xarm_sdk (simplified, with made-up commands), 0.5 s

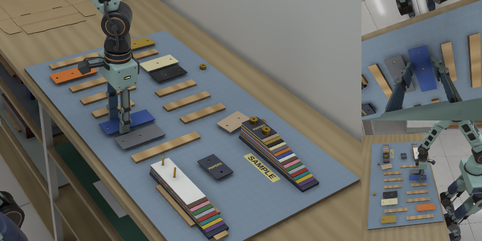R 393 -102 39, 0 0 -100, 2 100 0, 49. Base. Camera -142 -1113 894, 47 65 -60, 83 -55 5
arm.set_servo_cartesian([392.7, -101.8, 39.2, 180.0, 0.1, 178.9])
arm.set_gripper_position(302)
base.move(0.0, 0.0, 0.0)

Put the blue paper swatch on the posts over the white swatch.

arm.set_servo_cartesian([393.2, -112.9, 89.5, 180.0, -0.2, 174.6])
arm.set_gripper_position(280)
base.move(-0.1, -0.1, 0.0)
